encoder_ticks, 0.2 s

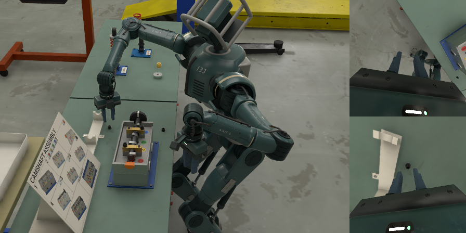R joints 106 37 -125 99 -80 63 -44, 467 -191 60, -1 0 -100, -98 -17 1, 29. L joints 103 97 -80 118 100 -111 39, 298 451 242, 0 0 -100, 30 -96 0, 33. Torso joints 326. Base. Camera 727 1570 1229, -26 -79 -55, -95 30 2
3251,2470,623,3175,1137,2768,1543,29,3218,3152,1138,3386,3182,790,2497,33,326,0,0,2048

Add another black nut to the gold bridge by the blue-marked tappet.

3234,2466,619,3169,1123,2755,1521,29,3218,3152,1139,3387,3182,789,2497,33,326,0,0,2048
